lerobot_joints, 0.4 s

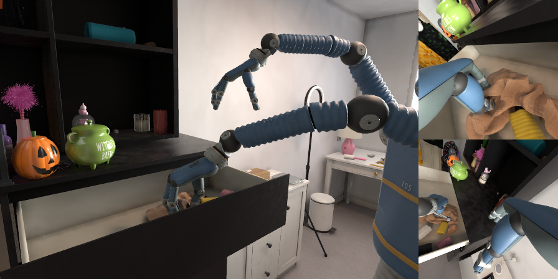R joints 151 3 18 63 -22 -54 19, 820 -170 1445, 0 0 -100, 100 0 0, 154, tips 26 -17 196, 37 167 199, 7 168 200, -22 168 194. L joints 112 -4 23 45 -64 -42 66, 1005 155 1075, 10 4 -99, -93 -34 -11, 20, tips 27 -45 198, 37 -89 201, 7 -94 200, -22 -84 194. Torso joints 324. Camera 827 985 1510, 10 -98 -19, -99 -10 2
{"right_j1.pos": 151.5, "right_j2.pos": 2.5, "right_j3.pos": 18.4, "right_j4.pos": 63.3, "right_j5.pos": -22.1, "right_j6.pos": -54.3, "right_j7.pos": 18.7, "right_grip.pos": 100, "right_thumb_x.pos": 26.3, "right_thumb_y.pos": -17.3, "right_thumb_z.pos": 196.4, "right_index_x.pos": 37.1, "right_index_y.pos": 167.0, "right_index_z.pos": 198.5, "right_middle_x.pos": 7.0, "right_middle_y.pos": 167.8, "right_middle_z.pos": 199.6, "right_ring_x.pos": -22.1, "right_ring_y.pos": 168.4, "right_ring_z.pos": 193.7, "left_j1.pos": 112.3, "left_j2.pos": -3.7, "left_j3.pos": 23.2, "left_j4.pos": 45.5, "left_j5.pos": -63.9, "left_j6.pos": -41.8, "left_j7.pos": 65.7, "left_grip.pos": 13, "left_thumb_x.pos": 26.6, "left_thumb_y.pos": -44.8, "left_thumb_z.pos": 198.2, "left_index_x.pos": 36.7, "left_index_y.pos": -88.5, "left_index_z.pos": 200.7, "left_middle_x.pos": 7.3, "left_middle_y.pos": -93.6, "left_middle_z.pos": 199.7, "left_ring_x.pos": -22.3, "left_ring_y.pos": -83.9, "left_ring_z.pos": 194.5, "t1.pos": 324.4}

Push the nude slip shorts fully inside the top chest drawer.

{"right_j1.pos": 151.5, "right_j2.pos": 2.5, "right_j3.pos": 18.4, "right_j4.pos": 63.2, "right_j5.pos": -22.1, "right_j6.pos": -54.3, "right_j7.pos": 18.7, "right_grip.pos": 100, "right_thumb_x.pos": 26.3, "right_thumb_y.pos": -17.3, "right_thumb_z.pos": 196.4, "right_index_x.pos": 37.1, "right_index_y.pos": 167.0, "right_index_z.pos": 198.5, "right_middle_x.pos": 7.0, "right_middle_y.pos": 167.8, "right_middle_z.pos": 199.6, "right_ring_x.pos": -22.1, "right_ring_y.pos": 168.4, "right_ring_z.pos": 193.7, "left_j1.pos": 112.1, "left_j2.pos": -3.7, "left_j3.pos": 23.3, "left_j4.pos": 45.3, "left_j5.pos": -63.7, "left_j6.pos": -41.9, "left_j7.pos": 65.6, "left_grip.pos": 0, "left_thumb_x.pos": 29.9, "left_thumb_y.pos": -81.0, "left_thumb_z.pos": 187.9, "left_index_x.pos": 35.7, "left_index_y.pos": -70.2, "left_index_z.pos": 193.1, "left_middle_x.pos": 7.3, "left_middle_y.pos": -82.9, "left_middle_z.pos": 195.5, "left_ring_x.pos": -22.3, "left_ring_y.pos": -84.0, "left_ring_z.pos": 193.7, "t1.pos": 324.3}
